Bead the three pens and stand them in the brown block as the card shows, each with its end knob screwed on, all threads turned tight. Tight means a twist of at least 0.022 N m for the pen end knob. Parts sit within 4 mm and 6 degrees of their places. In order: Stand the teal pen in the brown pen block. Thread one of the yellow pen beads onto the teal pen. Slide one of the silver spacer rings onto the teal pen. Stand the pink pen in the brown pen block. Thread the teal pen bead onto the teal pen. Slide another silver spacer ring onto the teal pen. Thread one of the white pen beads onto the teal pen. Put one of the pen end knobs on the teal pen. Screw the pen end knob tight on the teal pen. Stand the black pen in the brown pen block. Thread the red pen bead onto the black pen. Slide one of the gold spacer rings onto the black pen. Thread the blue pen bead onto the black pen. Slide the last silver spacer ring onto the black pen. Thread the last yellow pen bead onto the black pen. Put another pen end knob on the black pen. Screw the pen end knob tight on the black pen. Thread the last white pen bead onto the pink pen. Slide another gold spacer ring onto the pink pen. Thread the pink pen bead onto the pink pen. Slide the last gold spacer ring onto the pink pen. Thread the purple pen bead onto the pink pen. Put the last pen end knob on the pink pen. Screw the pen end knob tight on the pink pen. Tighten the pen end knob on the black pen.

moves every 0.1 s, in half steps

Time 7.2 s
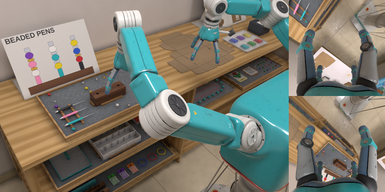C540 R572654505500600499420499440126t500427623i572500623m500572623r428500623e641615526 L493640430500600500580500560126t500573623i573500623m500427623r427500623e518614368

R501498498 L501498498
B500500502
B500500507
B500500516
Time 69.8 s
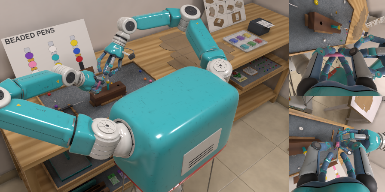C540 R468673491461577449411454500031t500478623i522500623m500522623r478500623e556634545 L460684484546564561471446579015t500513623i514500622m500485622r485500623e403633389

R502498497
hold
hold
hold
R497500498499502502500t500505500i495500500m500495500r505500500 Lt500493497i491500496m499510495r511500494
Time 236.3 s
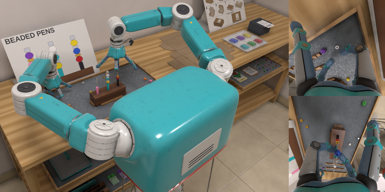C540 R478689520500600501500501400012t500487611i587500616m500512610r409500613e548630540 L406718500500600500421500561024t500518611i593500611m500482611r407500612e411658428

R501508498
R501508498
R503508500
R503508500t500502499m500497499
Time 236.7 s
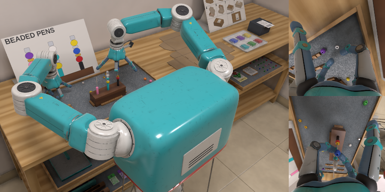C540 R478691520500600501500501400012t500487611i587500616m500512610r409500613e547631540 L406718500500600500421500561024t500518611i593500611m500482611r407500612e411658428

R501508498
R501508498
R501508498
R503508500
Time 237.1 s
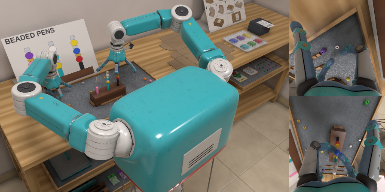C540 R478694520500600501500501400012t500487611i587500616m500512611r409500613e547632541 L406718500500600500421500561024t500518611i593500611m500482611r407500612e411658428

R504508498
R503508500
R501508498
R501508498
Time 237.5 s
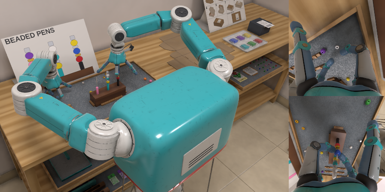C540 R478696520500600501500501400012t500487611i587500616m500512611r409500613e547634541 L406718500500600500421500561024t500518611i593500611m500482611r407500612e411658428

R501508498
R501508498
R501508498
R501504498
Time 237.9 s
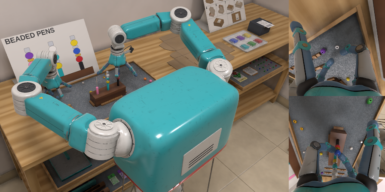C540 R478699520500600501500501400012t500487611i587500616m500512611r409500613e547635542 L406718500500600500421500561024t500518611i593500611m500482611r407500612e411658428

hold
R504498498
hold
hold
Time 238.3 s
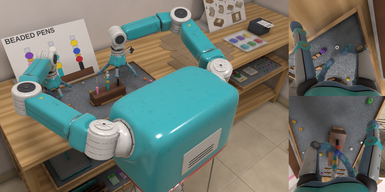C540 R479699520500600501500501400012t500487611i587500616m500512611r409500613e547635542 L406718500500600500421500561024t500518611i593500611m500482611r407500612e411658428

hold
R500496500t500501499m500498499 L498512499
R500494500t500501500m500499500 L494526501
Rt500498500m500502500 L493530500
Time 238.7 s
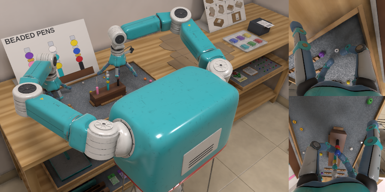C540 R478699520500600501500501400013t500487611i587500616m500513611r409500613e547635542 L405722500500600500421500561024t500518611i593500611m500482611r407500612e411660428

R501492498t500497500m500503500 L497528498
R501490498t500495500m500504500 L500522497
R501482498i501500500m500505500 L500512500
R501454498i505500497r497500498e503474492 L500504500
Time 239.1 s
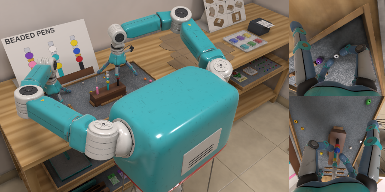C540 R478696520500600501500501400021t500482611i588500615m500517611r409500613e547634542 L404726500500600500421500561023t500518611i593500611m500482611r407500612e411663428

R502428501500502500500i507500495r496500496e510462490
R514430515500510500500e521470498
R527450533500520500500e532478507 Lt500501501
R537476551500530500500i503500497r498500498e546488515
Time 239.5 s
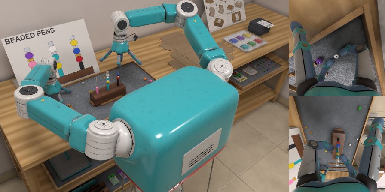C540 R482683525500600501489501401024t500482611i594500611m500519611r409500613e552627541 L404726500500600500421500561023t500518611i593500611m500482611r407500612e411663428

R545498559500536500500r498500498e552500521
R549510565500538500500i502500498e555508524 Lt500502501m500499501
R549512565500536500500i503500497e553506520
R549514562500536500500r496500497e551506516
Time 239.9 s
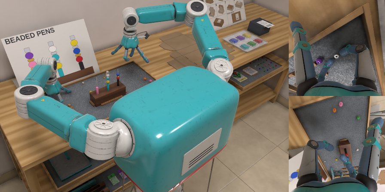C540 R493686539500600500462500407024t500481611i593500611m500519611r410500614e564628546 L404726500500600500421500561024t500518611i593500611m500482611r407500612e411663428

R547514563500538500500e549510515
R547516563500538500500e546510512
R546516562500538500500r497500497
R544518561500536500500r497500497
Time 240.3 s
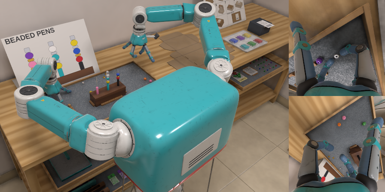C540 R503690553500600500437500422024t500481611i593500611m500519611r407500611e574630548 L404726500500600500421500561024t500519611i593500611m500482611r407500612e411663428

R544520558500534500500r497500497 L501500498
R533518543500526500500r498500498 Lt500502502
R521512526500518500500
R510506513500510500500
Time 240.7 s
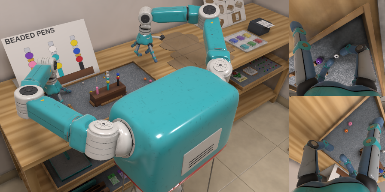C540 R509694562500600500424499435024t500481611i593500611m500519611r408500613e581633550 L405726500500600500421500561024t500519611i593500611m500482611r407500612e411663428

R505504506r496500496
R502500501501502498500
R501498498 Lm500498501
hold
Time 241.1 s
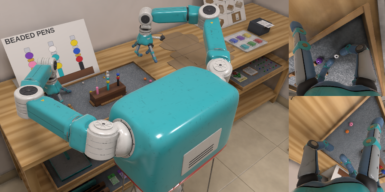C540 R509694562500600500423500436024t500481611i593500611m500519611r408500612e581633550 L405726500500600500421500561024t500519611i593500611m500481611r407500612e411663428

hold
Ri502500498r497500497
Rt500494506i499500501m500506506r499500500
Rt500480512i492500506m500523513r507500505
Rt500461513i485500509m500539513r514500508
Rt500456508i482500510m500546507r518500510
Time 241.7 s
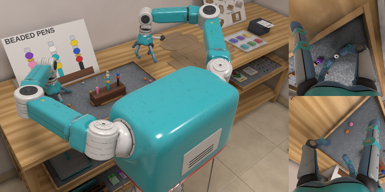C540 R509694562500600500423500436060t500464623i587500616m500537623r413500616e581633550 L405726500500600500421500561024t500519611i593500611m500481611r407500612e411663428

Rt500465501m500535500
Rt500480497m500521497
hold
Rt500497499 Lt500502502
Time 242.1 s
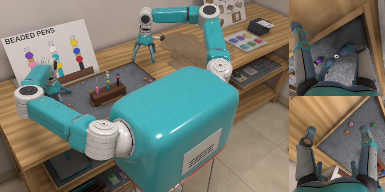C540 R509694562500600500423500436126t500428623i574500623m500571624r426500623e581633550 L405726500500600500421500561024t500519611i593500611m500481611r407500612e411663428

Lt500497501i503500497m500503501
Lt500496500m500505500
L501500498t500495500
Lt500496500m500505500
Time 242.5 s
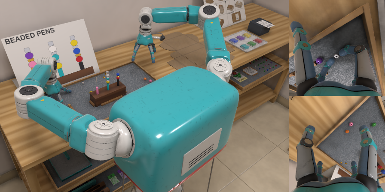C540 R509694562500600500423500436126t500427623i573500623m500572623r427500623e581633550 L404726500500600500421500561017t500515611i593500612m500485611r407500612e411663428

Lt500496500m500505500
Lt500496500m500505500
Lt500496500m500505500
Lt500499500m500501500
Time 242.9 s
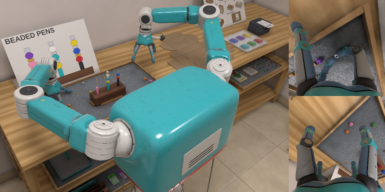C540 R509694562500600500423500436126t500427623i573500623m500572623r427500623e581633550 L405726500500600500421500561008t500511611i593500612m500489611r407500612e411663428

Lt500499499i503500498m500503498r497500498
Lt500499498i500500499m500504497r500500499
Lt500497498i498500501m500505497r502500501
Li496500503m500504498r504500503
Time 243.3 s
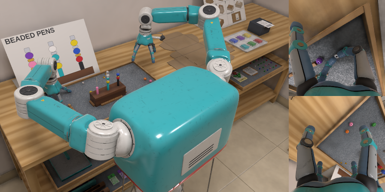C540 R509694562500600500423500436126t500427623i573500623m500572623r427500623e581633550 L405727500500600500421500561008t500511610i592500612m500490610r408500612e411663428

Li495500504r505500504
hold
Lt500498499i494500504r505500504
hold
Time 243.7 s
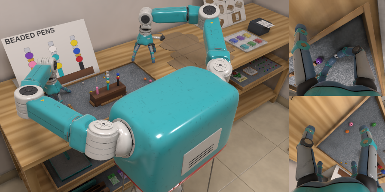C540 R509694562500600500423500436126t500427623i573500623m500572623r427500623e581633550 L405726500500600500421500561008t500511610i587500616m500490611r410500613e411663428

L501494498499500502500i496500502r505500504
L506464499499504502500
L513432502499508502500i498500501r502500502
L534412508500516500500r499500499
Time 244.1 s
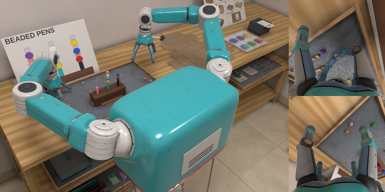C540 R509694562500600500423500436126t500427623i573500623m500572623r427500623e581633550 L407717500499600500423500564008t500511611i583500618m500490611r413500616e411659428

L558412513500524500500
L570418517500526500500
L576424519500526500500
L580428520500524500500
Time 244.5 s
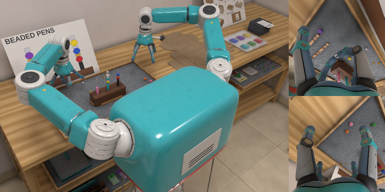C540 R509694562500600500423500436126t500427623i573500623m500572623r427500623e581633550 L422700505499600500437499578008t500511611i583500618m500490611r414500617e414650432

L583434520500524500500
L587440521498526499500
L589442522498526499500
L592448524500524500500
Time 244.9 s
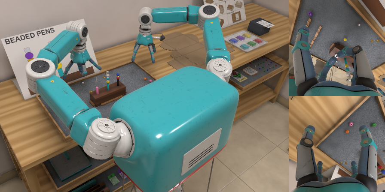C540 R509694562500600500423500436126t500427623i573500623m500572623r427500623e581633550 L441687509500600499453500588008t500511611i583500618m500490611r414500617e422643439

L595456524501524498500
L598464524501526498500
L599472525500526500500
L601484526500526500500
